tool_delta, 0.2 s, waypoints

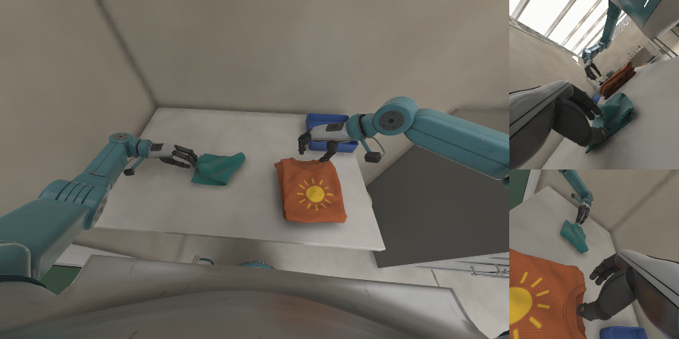R 184 420 338, -7 100 4, -87 -8 49, 50, tips 15 14 125, 21 80 126, 4 79 126. L -243 518 374, 64 77 -1, -77 64 0, 26, tips 15 -26 124, 21 -67 125, 4 -67 125. Base. Head 5 56. Camera 1402, 0 83 56, 100 0 0

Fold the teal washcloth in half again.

R500500500500500500501t500500500i500500500m500499500 L498498494497497496503t500501500i500498500m500498500 E500500
